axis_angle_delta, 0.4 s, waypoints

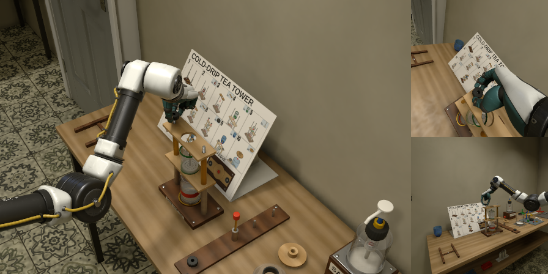R 607 -475 292, 3 12 -99, 97 -23 1, 21, tips 15 29 124, 24 65 125, 6 65 125, -10 43 56, -22 42 51. Base. Camera -387 -773 1148, 72 15 -67, 21 -98 0

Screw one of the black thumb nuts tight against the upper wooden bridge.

position: 0.0 -0.1 -1.1; rotation: 0.03 0.04 -1.00 2.2; gripper: 0.7; thumb: 0.2 1.8 -0.6; index: -0.2 -1.0 -0.3; middle: 0.0 -0.9 -0.3; ring: 0.0 -0.1 0.0; little: 0.1 0.0 0.0
base: 0.0 0.0 0.0
